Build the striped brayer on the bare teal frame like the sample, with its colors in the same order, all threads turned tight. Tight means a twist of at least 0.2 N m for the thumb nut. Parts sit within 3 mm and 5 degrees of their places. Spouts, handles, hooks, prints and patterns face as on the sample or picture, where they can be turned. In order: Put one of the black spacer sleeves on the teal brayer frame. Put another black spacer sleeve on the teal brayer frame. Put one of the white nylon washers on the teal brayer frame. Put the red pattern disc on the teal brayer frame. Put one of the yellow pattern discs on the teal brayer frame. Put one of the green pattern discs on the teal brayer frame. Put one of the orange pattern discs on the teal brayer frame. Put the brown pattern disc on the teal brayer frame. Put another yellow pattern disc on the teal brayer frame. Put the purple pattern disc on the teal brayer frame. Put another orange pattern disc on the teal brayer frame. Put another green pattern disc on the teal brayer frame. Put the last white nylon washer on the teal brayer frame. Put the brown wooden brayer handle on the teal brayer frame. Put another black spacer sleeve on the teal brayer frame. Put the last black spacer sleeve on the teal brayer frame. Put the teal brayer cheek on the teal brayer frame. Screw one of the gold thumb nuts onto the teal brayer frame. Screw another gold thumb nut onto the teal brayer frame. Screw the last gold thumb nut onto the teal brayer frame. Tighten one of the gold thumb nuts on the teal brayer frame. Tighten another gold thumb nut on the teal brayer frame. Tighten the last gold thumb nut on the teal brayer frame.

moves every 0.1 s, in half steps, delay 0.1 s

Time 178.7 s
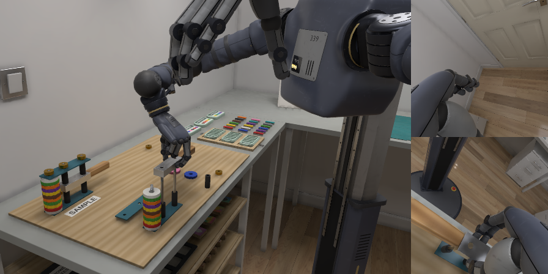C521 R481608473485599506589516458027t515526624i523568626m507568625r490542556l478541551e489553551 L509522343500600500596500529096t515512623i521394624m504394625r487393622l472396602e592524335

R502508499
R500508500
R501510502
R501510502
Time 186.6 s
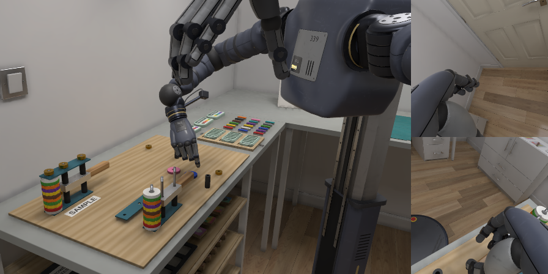C521 R499618496533594505511502401017t515524624i515569625m506543574r490540566l479539559e512551585 L509522343500600500596500529096t515512623i521394624m504394625r487393622l472396602e592524335

R519512529496534489500
R519514529496536489500
R517514530495536487500
R517514530496534489500
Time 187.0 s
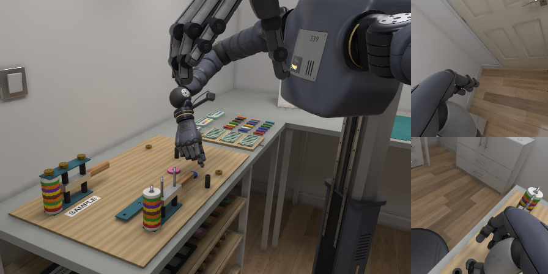C521 R503621502541591494486500401017t515524624i515569625m506543574r490540566l479539559e519546593 L509522343500600500596500529096t515512623i521394624m504394625r487393622l472396602e592524335

R516516528496530489500
R514522521497524491500
R508532512498516494500
R506536506499508498500
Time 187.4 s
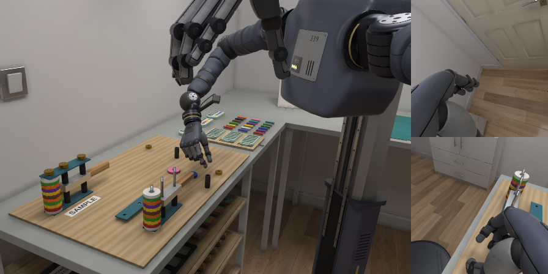C521 R507624507545587481464499407017t515524624i515569625m506543574r490540566l479539559e525542597 L509522343500600500596500529096t515512623i521394624m504394625r487393622l472396602e592524335

R503532501
R501522502
R500508500
hold
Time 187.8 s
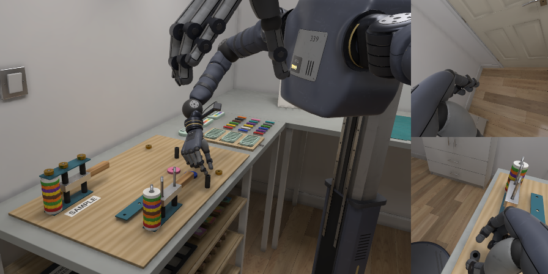C521 R507631508546587479461499408017t515524624i515569625m506543574r490540566l479539559e526545596 L509522343500600500596500529096t515512623i521394624m504394625r487393622l472396602e592524335

hold
R500502500
R500512500
R500520500
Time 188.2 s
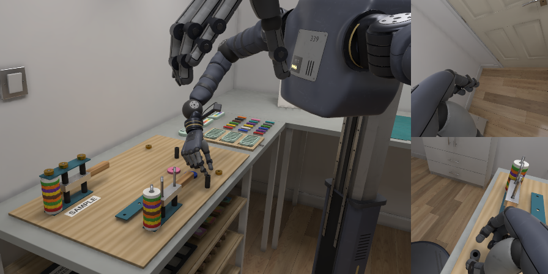C521 R507631508545587479461499408017t515524624i515569625m506543574r490540566l479539559e526545596 L509522343500600500596500529096t515512623i521394624m504394625r487393622l472396602e592524335

R500524500
R501526502
R500524500
R498518501
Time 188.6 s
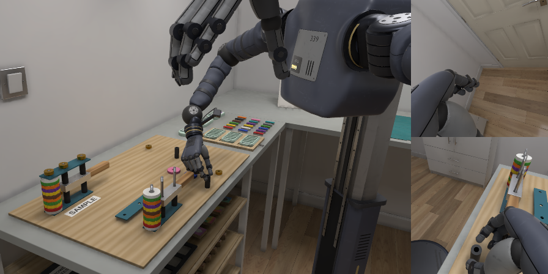C521 R508636508546587479461499408017t515524624i515569625m506543574r490540566l479539559e526548595 L509522343500600500596500529096t515512623i521394624m504394625r487393622l472396602e592524335

R500510500
hold
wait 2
Rt500505500i500496500
hold
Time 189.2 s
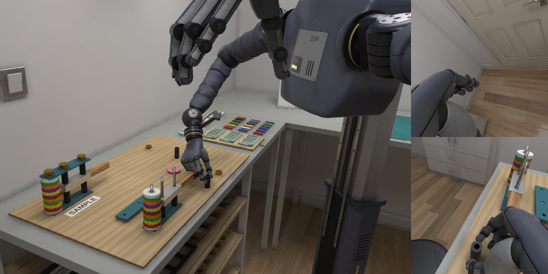C521 R507638508545587479461499408017t515524624i515569625m506543574r490540566l479539559e526550594 L509522343500600500596500529096t515512623i521394624m504394625r487393622l472396602e592524335

Ri500496500
Rt500504500i500496500
Ri500496500
Rt499503500i500496500
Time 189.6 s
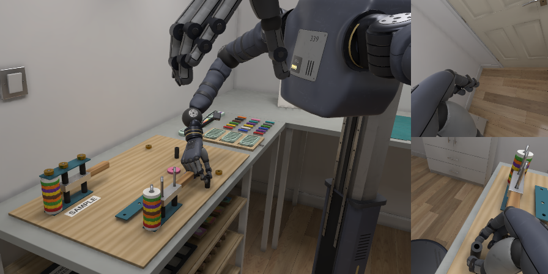C521 R507638508545587479461499408009t515530624i515564625m506543574r490540566l479539559e526550594 L509522343500600500596500529096t515512623i521394624m504394625r487393622l472396602e592524335

Rt500503500i501496500
Rt500501500i500497500
Rt501504499i501496499m500500499
Rt501509497i501491497m500500497r500500497l500500498
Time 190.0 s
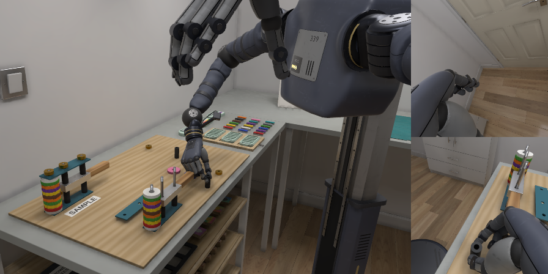C521 R507638508545587479461499408006t515532624i516561626m506543574r490540566l479539559e526550594 L509522343500600500596500529096t515512623i521394624m504394625r487393622l472396602e592524335

Rt501514495i502487495
Rt501513496m500500497r500500497l501500497
Rt501514496i502487496m500500497r500500497l501501497
Rm500500497r500500497
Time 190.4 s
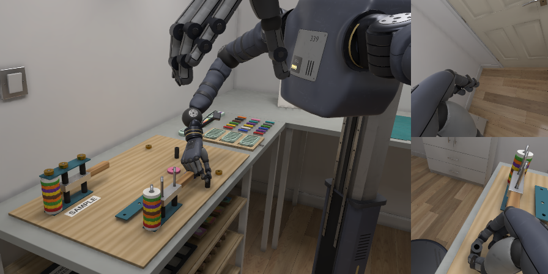C521 R507638508545587479461499408004t515533624i516559625m506543571r490540563l479539557e526550594 L509522343500600500596500529096t515512623i521394624m504394625r487393622l472396602e592524335

R500492500m500500497r500500497l500500498
R500476500t501513496m500500497r500500497l500500498
R500456500e495468510
R500438500m500500497r500501498l500501498e496456514
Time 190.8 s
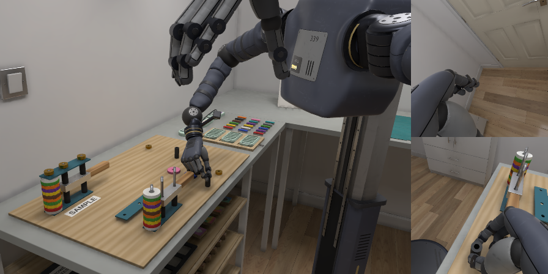C521 R507636508545587480461499408003t515533624i516560625m507544568r491540559l479539554e526549595 L509522343500600500596500529096t515512623i521394624m504394625r487393622l472396602e592524335

R499426498
R495418493499504498500m500500497
R487418481499508498500m500501498r499501499l500501499
R480426467500512500500
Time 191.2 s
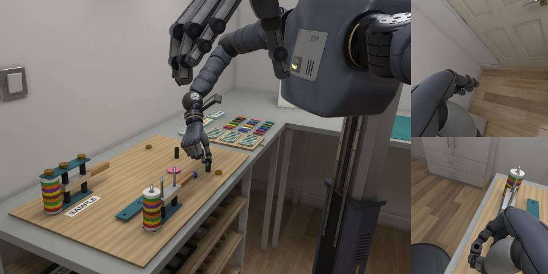C521 R507621507545587479460499409003t515533624i516560625m507544564r491541557l479540552e526539598 L509522343500600500596500529096t515512623i521394624m504394625r487393622l472396602e592524335

R468442452500520500500
R457456439500526500500i502486495r500501499l500501499
R451466426499530498500
R448472419499534498500
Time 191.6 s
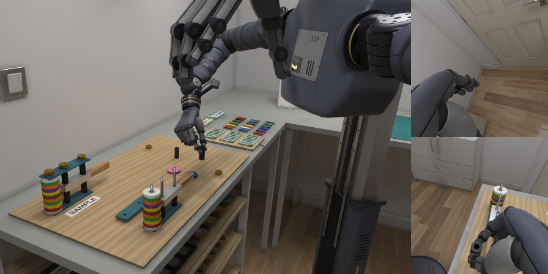C521 R500608498542587473448499415004t515533624i516560625m507545563r490542556l478541551e524537598 L509522343500600500596500529096t515512623i521394624m504394625r487393622l472396602e592524335

R446476417500536500500
R445476416500536500500
R446476417500536500500
R446476419500534500500
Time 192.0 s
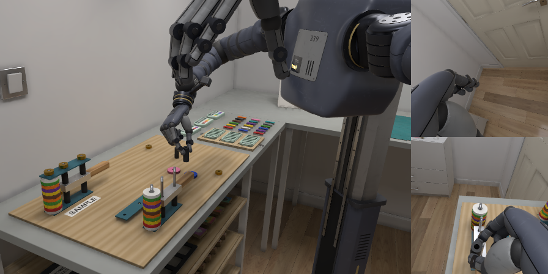C521 R488603480535587464429499430004t515533624i516560625m507545563r490542556l478542551e515547589 L509522343500600500596500529096t515512623i521394624m504394625r487393622l472396602e592524335

R452480430500530500500
R461490444500526500500
R473504461500518500500e482530460
R483518476501512502500e491522474
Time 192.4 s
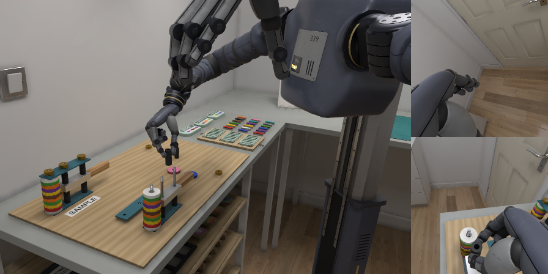C521 R478599465526587457415500447004t515533624i516560625m507545563r490542556l478542551e508559577 L509522343500600500596500529096t515512623i521394624m504394625r487393622l472396602e592524335

R492524488
R498528494500502500500
R501520497
R500510500
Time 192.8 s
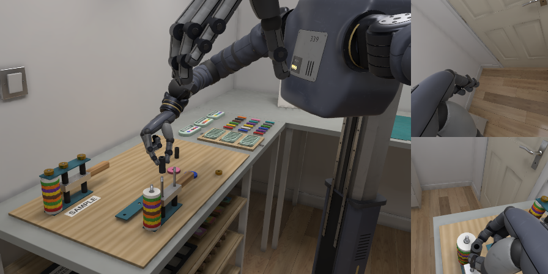C521 R475603461524587456412500452004t515533624i516560625m507545563r490542556l478542551e507563572 L509522343500600500596500529096t515512623i521394624m504394625r487393622l472396602e592524335

hold
R501500502
hold
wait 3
R500500500501500502500
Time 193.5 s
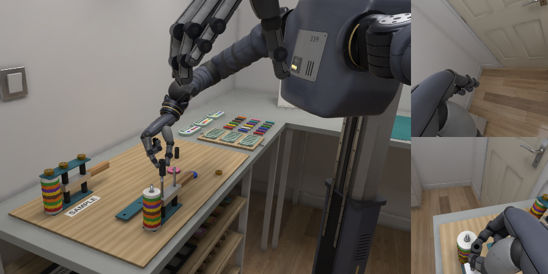C521 R475605461524587456412500452004t515533624i516560625m507545563r490542556l478542551e507563572 L509522343500600500596500529096t515512623i521394624m504394625r487393622l472396602e592524335

R500504500
R500508500
R500510500
R500510500
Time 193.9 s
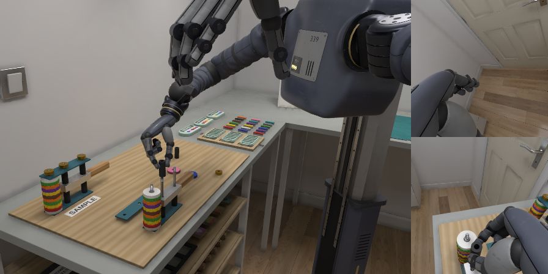C521 R475606461523587456412499452004t515533624i516560625m507545563r490542556l478542551e508564572 L509522343500600500596500529096t515512623i521394624m504394625r487393622l472396602e592524335

R500512500
R500512500
hold
hold
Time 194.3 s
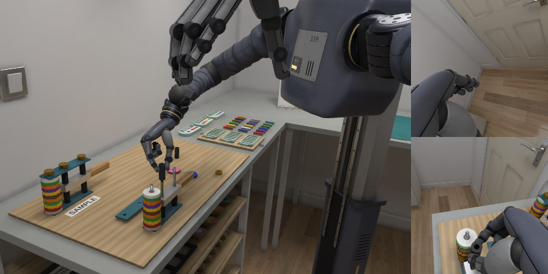C521 R475608461523587456412499452004t515533624i516560625m507545563r490542556l478542551e508565572 L509522343500600500596500529096t515512623i521394624m504394625r487393622l472396602e592524335

hold
R500510500
R500522500
R502534499
